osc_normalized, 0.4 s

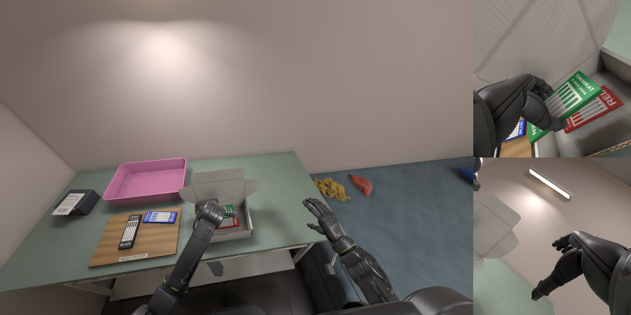R 375 -315 207, 81 25 -53, 50 16 85, 81, tips 13 -10 103, 18 89 104, 3 90 105, -11 90 102, -24 88 86. L 480 25 113, 0 1 -100, -100 -9 0, 49, tips 13 -8 105, 18 -69 105, 3 -70 105, -10 -70 102, -23 -66 92. Base. Head -9 43. Camera 133 -14 757, 72 -11 -68, -15 -99 0

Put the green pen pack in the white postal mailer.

[0.002, 0.000, 0.000, 0.000, 0.000, 0.000, -1.00, 0.000, 0.000, 0.000, 0.000, 0.000, 0.000, 0.000, 0.000, 0.000, 0.000, 0.000, 0.000, 0.000, 0.000, 0.000, 0.006, -0.084, -0.006, -0.001, 0.002, -0.075, 0.14, 0.000, 0.000, 0.000, 0.000, 0.000, 0.000, 0.000, 0.000, 0.000, 0.000, 0.000, 0.000, 0.000, 0.000, 0.000, 0.000, 0.000, 0.000, 0.000, 0.000]
